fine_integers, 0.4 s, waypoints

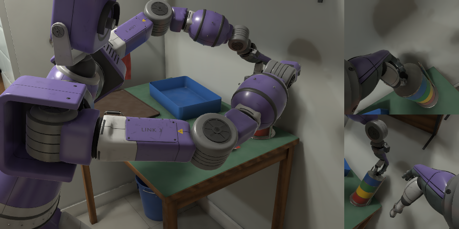R 673 198 1065, 30 49 -82, 43 70 57, 96, tips 15 -12 123, 21 106 124, 4 106 125, -13 107 122. L 680 433 994, 8 4 -100, -87 -48 -9, 16, tips 14 -31 124, 24 -64 125, 5 -60 125, -11 -43 55. Base. Camera 275 -794 1461, 4 90 -43, 100 -6 -2
67319,19808,106512,7735,27470,8583,9600,1495,-1206,12306,2110,10567,12423,395,10635,12532,-1254,10671,12162,67992,43256,99366,-26423,15592,-682,1596,1443,-3120,12428,2381,-6418,12539,544,-6014,12522,-1057,-4340,5539,0,0,0

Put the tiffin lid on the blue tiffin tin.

67334,19814,106502,7737,27472,8580,9600,1492,-1200,12307,2112,10562,12425,393,10631,12533,-1256,10666,12164,68006,43259,99330,-26418,15592,-683,3338,1438,-2027,12424,2333,-7232,12535,545,-7123,12515,-1057,-4240,6039,-9,16,1
